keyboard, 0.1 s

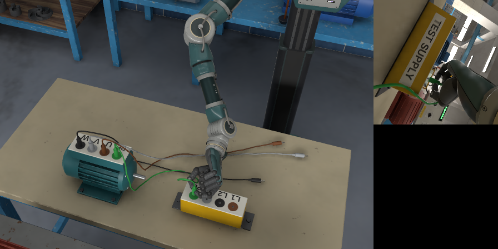R 19 1057 681, -81 21 -55, 56 -2 -83, 2, tips 17 34 106, 18 58 108, 7 45 63, -10 43 56, -22 42 51. Base. Camera 1163, 0 75 67, 100 0 0

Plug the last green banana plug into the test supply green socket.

> x2 index 0 -1 0
